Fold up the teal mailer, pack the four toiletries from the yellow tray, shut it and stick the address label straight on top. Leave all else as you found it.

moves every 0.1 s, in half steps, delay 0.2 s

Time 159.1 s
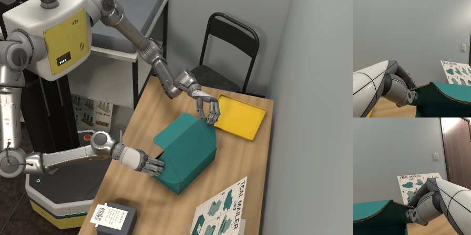C546 R500806481583556507537455419000t517542634i525555635m506557636r488559632e366808482 L548805538507556417414545523000t517456634i524443634m507441635r488439633e481813659

R516494520520532501500t499524490i497488495e564530551 L485496481499468523500t500477490i499507497r500512494
R519494521520532501500t503525489i497484493m499491496r501495498e569528555 L483496478497468521500t499478490r499510495
R519496521519532499500t503525489i497482491m499492496r500499500e568524558 L483496478497468517500t499479491i498511496r500507497
R520496523515532497500t503525489m499494497r500503502 L483498478496466515500t499478490i498512495r500503499e461516425
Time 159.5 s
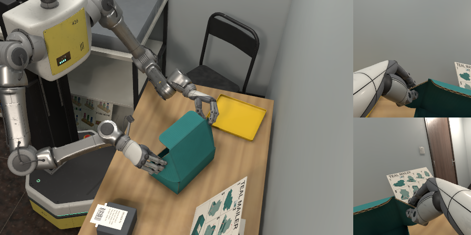C546 R502804483583556497518469407000t517543633i524558636m507556635r488554630e377813492 L547804536517556419405531502000t518455633i525440635m507442635r489445630e473819645

R522496526511532495500t503525489i493483492r500501501 L480496477492466513500t499478490r501500500e473508436
R522494529510532493500t503525489r500499500 L476496475492468510500t499478490r500497502e479504441
R522494529509532492500t503525489i491482492r500496498e567500549 L475494474491470508500t499478490e485498442
R522496529506530491500t503525489i491484493m500493497e564490529 L474496472490472507500t503475488i497516493m499509496e491496451
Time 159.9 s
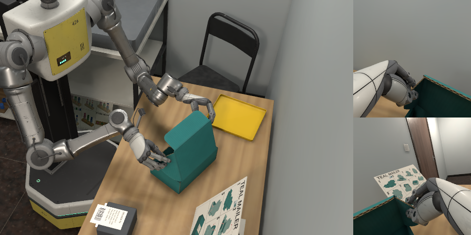C546 R505803485582555483493479402000t517543633i530557636m506556635r489555631e389817504 L545803533532555423405521476000t518455634i525437635m506442635r489448628e466822632

R509508530502516489500t503525489e528496517 L470510484489484502500t503475488e498498489
R493522532499502488500t503525489e488510511 L467524501487498499500t503476489r500501500e504504531
R483530528498494489500t502524489i496479491m499492496e466516506 L470534513489506498500t502476489e507504556
R484536526496492491500t502524489 L473538514491508497500t502477489e499506552
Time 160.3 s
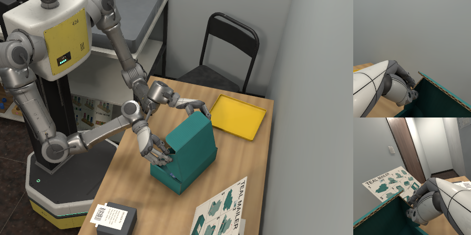C546 R507804489581550470474485405000t517543633i525562637m507557635r489552629e394817509 L542804531545550426411517457000t518454633i523436635m506441636r489446630e464822631

R485538520496492491500t502524489e461518514 L479540512492508498500t502477489i499518494e486508543
R485538517497492492500t501519492i499482493m500493496e462518516 L481538511493508497500t501482492i499515496m500509496e481508537
R492522510499492496500t500507498i500494498m500497499 L487522506496508498500t500493497i500506498m500504498
R499506503499492498500t500499500i500501500m500501500 L496506501500508500500t500499500i500500499m500501500
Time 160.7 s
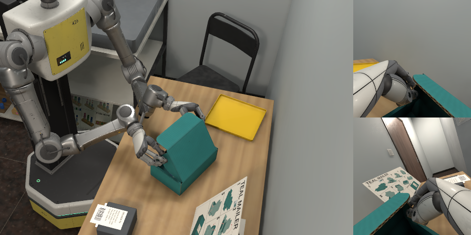C546 R502811493585543471475484404000t517544633i523561637m506557635r489552629e386821512 L537811534544543421410516459000t518454633i523436635m505440636r489447630e462824640

R502498499498492501500r500501500 L502500499501508502500t500501500i500500499m500500499r500499500
R501496497499492503500t500501500i499499500 L502498499500508500500t500499500
R499496498499494503500t500501500i499499500 L501496502502506499500t500499500i500501500
R500496500498496501500t500499500i499500500m500501500r500502500 Lt500501500i499500500m500499500r500498500
